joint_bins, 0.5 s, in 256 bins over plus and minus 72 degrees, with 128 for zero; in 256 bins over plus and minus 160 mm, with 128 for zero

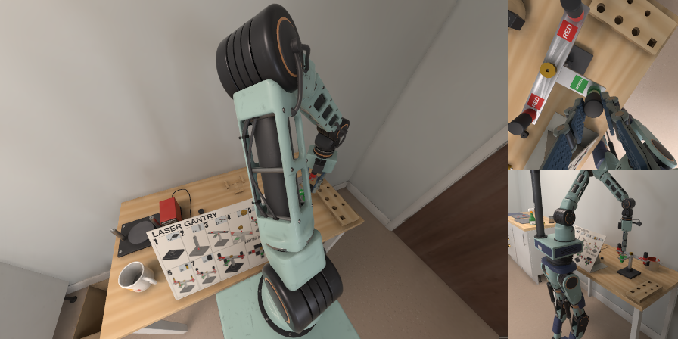R joints -8 31 -63 121 37 50 -32, 315 -275 238, 0 0 -100, -71 -70 0, 28. Torso joints 447. Base. Camera -5 104 785, 65 -27 -71, -38 -93 0

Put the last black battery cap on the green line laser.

125 124 128 135 131 117 125 0 128 128 128 128
